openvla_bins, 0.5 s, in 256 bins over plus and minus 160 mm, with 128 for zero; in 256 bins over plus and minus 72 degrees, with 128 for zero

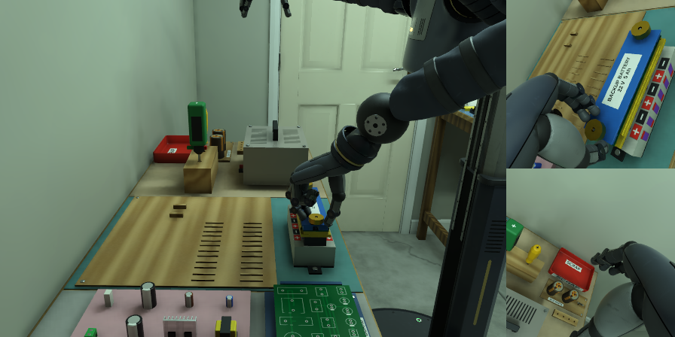R 35 -422 1104, 0 94 35, -100 -3 6, 96, tips 15 -12 123, 21 106 124, 4 106 125, -13 107 122, -28 104 102. L 112 83 726, 0 94 35, 78 22 -58, 32, tips 15 -23 124, 24 -70 125, 7 -70 125, -10 -40 66, -21 -39 59. Base. Camera 430, 1 -94 -35

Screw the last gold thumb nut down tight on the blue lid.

128 128 128 128 128 128 255 128 128 128 128 128 128 128 128 128 128 128 128 128 128 128 129 128 128 128 93 114 60 128 125 128 128 132 128 128 131 128 128 128 128 128 128 128 128 128 128
